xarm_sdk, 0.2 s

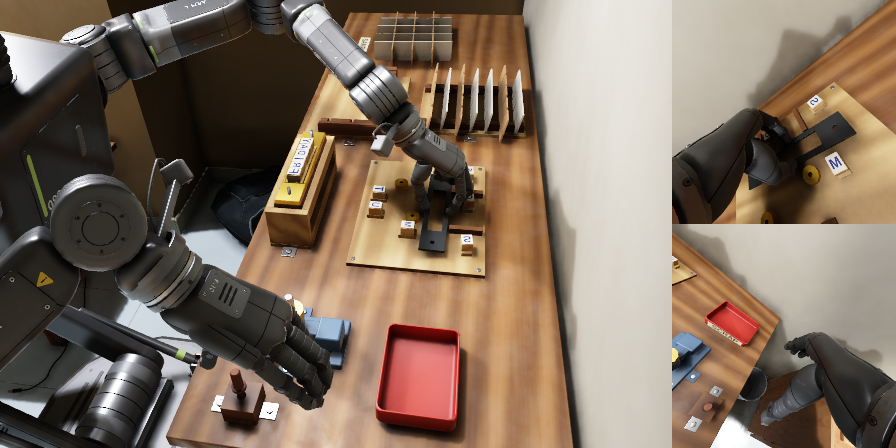R 503 -296 993, 0 0 -100, 100 0 0, 96, tips 15 -12 123, 21 106 124, 4 106 125, -13 107 122, -28 104 102. L 656 176 833, 0 0 -100, -100 0 0, 27, tips 15 -26 124, 24 -66 125, 6 -68 125, -10 -42 59, -22 -41 53. Base. Camera 668 -618 1480, -18 73 -66, 98 19 -6
right.set_servo_cartesian([503.4, -295.8, 992.6, -179.9, 0.0, 90.0])
right.set_gripper_position(850)
right.move_thumb(14.9, -12.0, 123.1)
right.move_index(21.1, 105.6, 124.2)
right.move_middle(3.9, 106.3, 125.3)
right.move_ring(-12.5, 106.7, 121.6)
right.move_little(-28.1, 104.4, 102.2)
left.set_servo_cartesian([656.5, 176.3, 833.4, 179.9, -0.1, -89.9])
left.set_gripper_position(235)
left.move_thumb(15.0, -25.6, 123.9)
left.move_index(23.6, -65.8, 124.8)
left.move_middle(6.4, -68.5, 125.1)
left.move_ring(-10.1, -41.8, 58.6)
left.move_little(-21.9, -40.7, 53.2)
base.move(0.0, 0.0, 0.0)

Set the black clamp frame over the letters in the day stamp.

right.set_servo_cartesian([503.4, -295.9, 992.6, -179.9, 0.1, 90.0])
left.set_servo_cartesian([656.7, 176.3, 834.9, 179.9, -0.1, -89.9])
left.set_gripper_position(105)
left.move_thumb(16.0, -34.7, 122.0)
left.move_index(22.9, -62.5, 124.0)
left.move_middle(6.3, -64.2, 123.5)
left.move_ring(-10.1, -42.6, 57.3)
left.move_little(-21.4, -41.7, 51.2)
base.move(0.1, 0.1, 0.0)
